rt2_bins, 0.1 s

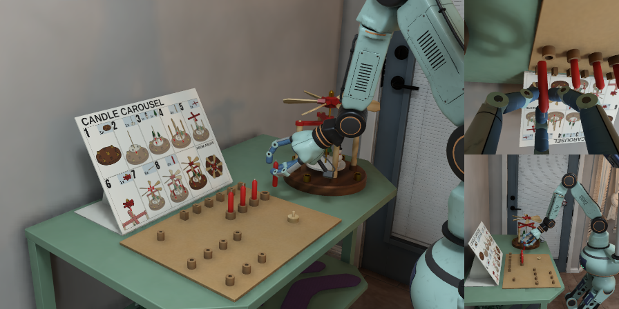R 503 -94 921, 74 15 -65, 15 92 38, 18, tips 0 -12 145, 11 11 145, -21 12 146. Base. Camera -200 1002 1436, 58 -74 -35, -79 -62 2

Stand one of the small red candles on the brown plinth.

0 112 113 127 128 126 133 249 128 128 128 128 128 128 128 128 128 128 128 128
